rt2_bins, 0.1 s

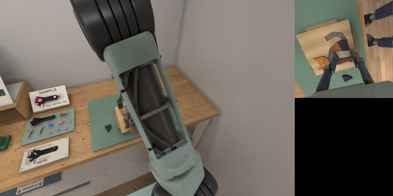R 436 26 48, 0 0 -100, -100 1 0, 50. Base. Camera -4 105 654, 66 -26 -71, -37 -93 0

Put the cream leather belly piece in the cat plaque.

0 128 128 128 128 128 128 137 128 128 128
